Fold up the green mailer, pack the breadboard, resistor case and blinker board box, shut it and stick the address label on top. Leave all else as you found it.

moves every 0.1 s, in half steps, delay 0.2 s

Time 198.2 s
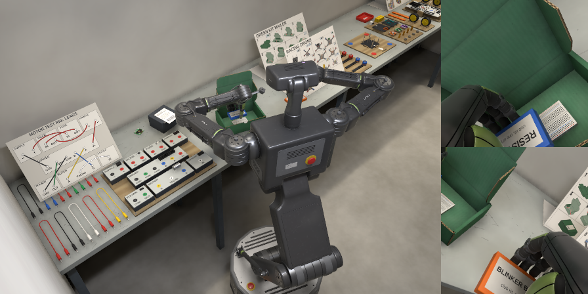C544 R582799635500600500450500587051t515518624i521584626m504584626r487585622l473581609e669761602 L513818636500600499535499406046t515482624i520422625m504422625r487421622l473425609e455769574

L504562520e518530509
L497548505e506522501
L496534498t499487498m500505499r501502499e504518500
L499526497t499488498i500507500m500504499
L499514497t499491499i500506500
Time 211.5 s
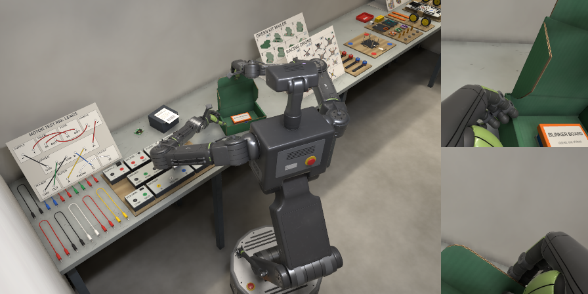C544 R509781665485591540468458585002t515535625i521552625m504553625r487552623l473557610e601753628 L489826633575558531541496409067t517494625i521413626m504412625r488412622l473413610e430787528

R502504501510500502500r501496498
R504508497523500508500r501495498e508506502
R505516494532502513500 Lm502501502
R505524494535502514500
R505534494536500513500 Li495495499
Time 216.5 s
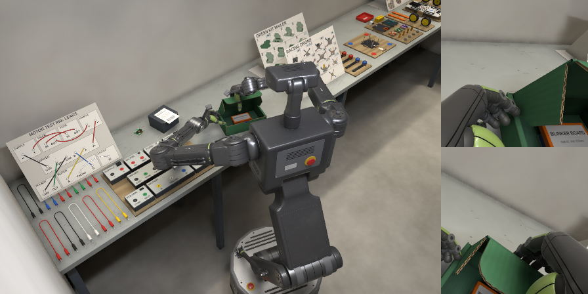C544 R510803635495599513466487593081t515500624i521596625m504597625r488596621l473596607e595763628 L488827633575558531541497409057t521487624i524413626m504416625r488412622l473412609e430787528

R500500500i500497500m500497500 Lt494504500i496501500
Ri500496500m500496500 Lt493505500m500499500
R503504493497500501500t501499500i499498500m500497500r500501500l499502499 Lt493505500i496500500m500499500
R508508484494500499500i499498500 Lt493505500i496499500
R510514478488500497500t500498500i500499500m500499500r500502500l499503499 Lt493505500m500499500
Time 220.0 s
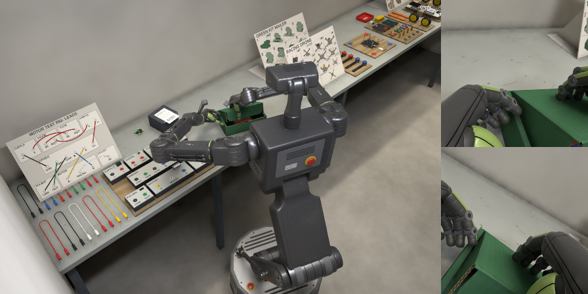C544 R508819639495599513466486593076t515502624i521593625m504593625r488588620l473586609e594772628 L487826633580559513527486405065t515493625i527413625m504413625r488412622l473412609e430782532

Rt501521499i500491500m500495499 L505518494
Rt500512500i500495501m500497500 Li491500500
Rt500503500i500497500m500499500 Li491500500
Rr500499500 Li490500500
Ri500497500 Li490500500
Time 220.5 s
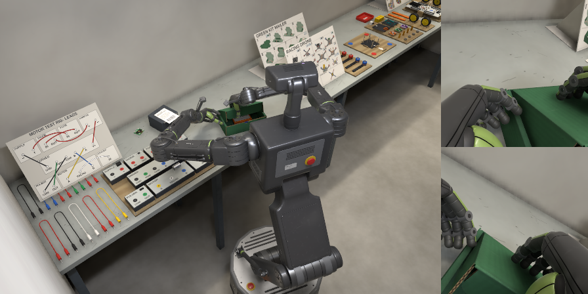C544 R508819640495599513466486593063t515513625i521590626m504591625r488587621l473588609e594772628 L486826633580559509524481405066t515494625i528413625m504413625r488412622l473412609e431782534

Rt500504500i500495500m500496500r500497500l500497500 Li490500500
Rt500503500m500497500 Li490500500
Rt500502500i500497500m500498500r500501500l500498500 Li489500500
R502506501496500498500t500501500i500499500m500499500r500501500l500502500 Li489500500
R502510501493500497500t500499500i500502500m500502500r500502500 Li488500500
R503514499t500499500i500503500m500502500r500502500l500504500 Li488501499
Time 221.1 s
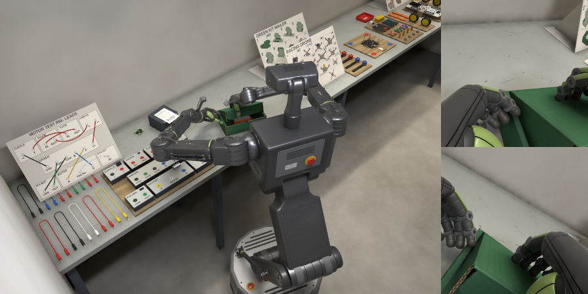C544 R508819640495599513466486593067t515508624i521590625m504591625r488586621l473586609e594772628 L487825633581559509524482405066t515494625i524413626m504413625r488412622l473412609e431782534

R504520497500500500500t500502500i500501500r500501500l500502500 Li487501499
R504522495502500501500m500499500
R504522495502500501500t500506500i500495501m500497501l500498500 Li487502499m501500501
R504518497t500509500i500493501m500496501r500498500 Li487502499m502499501
hold
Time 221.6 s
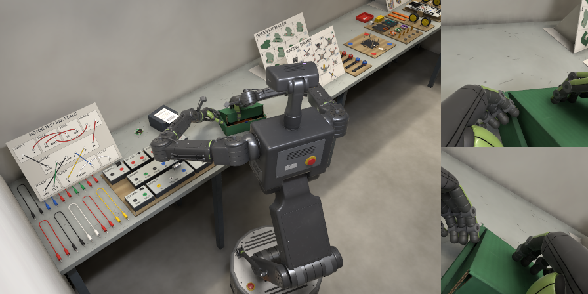C544 R509821639495599514466485593075t515504624i521593625m504594624r488589621l473590609e594774628 L487825633580559509524482404066t515494625i522412626m503413625r488412622l473412609e431782534

Li487502499
Lm503499501
Li486502499
Rr500498500 Li486502498
R503514499491500496500
R503516499489500495500 Lm504499501
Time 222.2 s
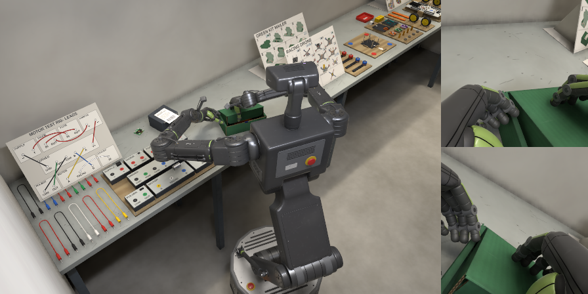C544 R509822639494599515466484593072t515505624i521592625m504594625r488588621l473588609e594774628 L487825633580559509524482404066t515494625i522412626m503413625r488412622l473412609e431782534

R502516501486502496500t500508500
R502518501485500495500e500500500 Lm504499500
Rt500511500i500493500m500496501r500498500
R502518501
Rt500513500i500492501m500495501 Li486503499
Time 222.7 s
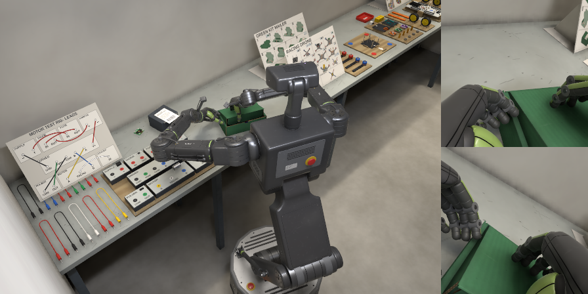C544 R509822639496599510466489593073t515505624i521592625m504594624r488587621l473588609e594774628 L487825633580559509524482404067t515494625i522412625m504412625r488412622l473412609e431782534

Rt500515500i500491501
Rt500516500m500494501
R504518497489500495500t500517500i500490501
R505518494487500494500t500517499i500489500r500497500 Lm502500501
R505518489485500495500t500518499m500492501
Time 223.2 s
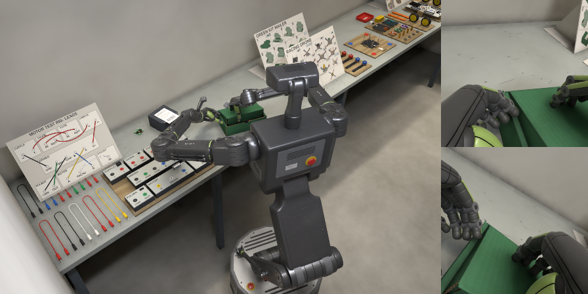C544 R509822639496599511465489593072t515506624i521592625m504594624r488587621l473588609e594774628 L487825633580559509524482405067t515494625i522412625m504412625r488412622l473412609e431782534

R506520487485500495500t501518499i500487501r500497500
R508520484483500494500t501518498i500485500m500489500
R509520482483500494500t501519498i500483501r500496501l499499500 Lm502498501
R509520482
R509520480486500493500t501519497i499480500m500484500r500496501
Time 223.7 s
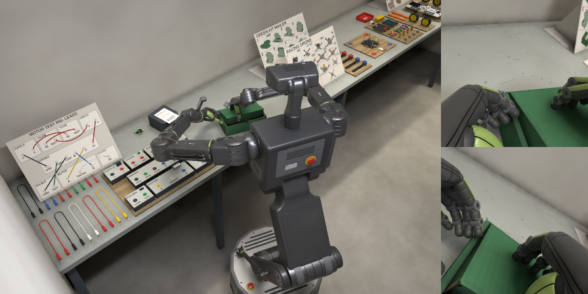C544 R509822637497600508465492594070t516512625i521595625m504599624r487590621l473588609e594773628 L487825633580559509524482405065t515494625i522414626m504414625r488412622l473412609e431782534

Rt501519496i499479500r500496500l500499500 Lm502497501
Rt501520496i499478500m500483500 Li486500498
Rt501521496i500476500m500482501r500496500l500498500 Lm502496501
Rt501521495i500475499m500481500r500496500l500498500
Rt501523494i500474499m500480500r500495500l500498500
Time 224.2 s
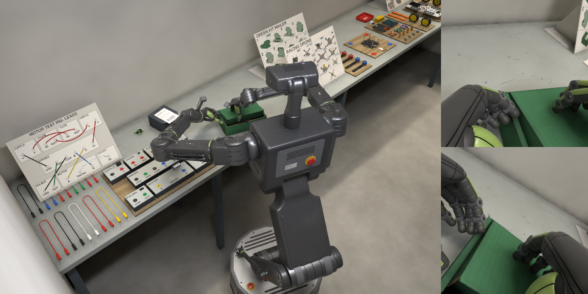C544 R510822636498600506465493594064t516518624i521595624m504599624r487591621l472586609e594773628 L487825633580559509524482405065t515494625i522414626m504414625r488412622l473412609e431782534

Li485500499
Rt501524494i499473499m500479500r500495500l500499500
Rt501524494i499473499l500499500 Lm502496501
Rt502525493i500472499m500479500r500495500l500498500
Rt502526492i500471498m500478499r500495500
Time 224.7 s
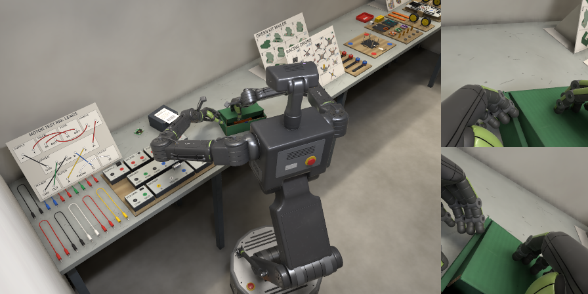C544 R510821636497600507466492594059t516521624i521593624m504597624r487589621l473583609e594773628 L487825633580559509524482405066t515494625i522413625m504413625r488412622l473412609e431782534

hold
Rt502527491i500471498r500494500
hold
Rt502527491i500471498m500479499 Lm501497501
Li486501498
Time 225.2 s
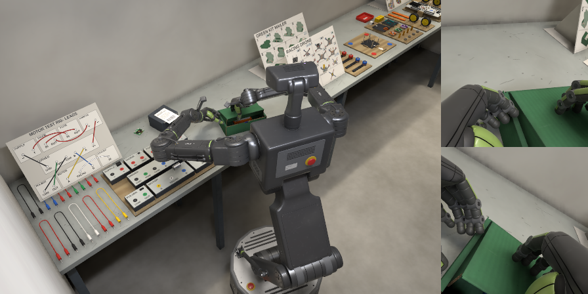C544 R510821635497600508466492593055t516524623i521592625m504595624r487587621l473582609e594773628 L487825633580559509524482405066t515494625i522413626m504412625r488412622l473412609e431782534

hold
Rm500482500r501494500
R506528492t502520494i500475498m500484500r501495500 Lm502497501
R507526486483500494500t501514497i500478499m500486501r500496500
R510524483485500495500t501512497i500479499m500488500r500496500
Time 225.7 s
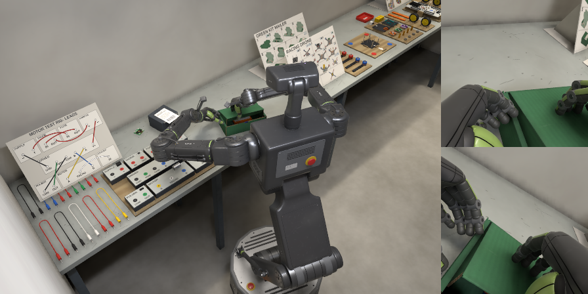C544 R510821635497600508466491593052t516525623i521591625m504593624r487586621l473582609e594773628 L487825633580559509524482404066t515494625i521412625m504412625r488412622l473412609e431782534

R512522479487500494500t500503500i500484500m500488501r500497500l500502500
R516520475487500494500t499488501i500493501m500491501r500500501l500505500
R522516473t498484501i500496501m500492501r500502500l500506500 Lm502495501
R524506474t498483500i500501500m500496500r500505500l500507500 Li486498499
R525498474t499488500 Lm502495501
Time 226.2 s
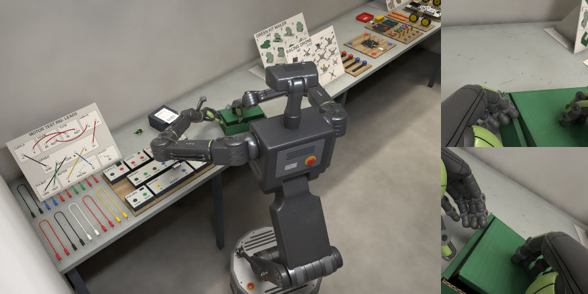C544 R512823632497600507465492594054t516518624i521586625m504589625r488585622l473585609e595774628 L487825633580559509524482404065t515494625i521414625m504414625r488412622l473412609e431782534

R526498473t500494500i500503500m500501500r500503500l500503499e514496502
R524500472500500500500t500499500l500501500e508492502 Lm503495500
R522504477m499500501e506498501 Li486498498m503495500
R516510485500500500500e507510499
R510510494e503506499 Lm502495500
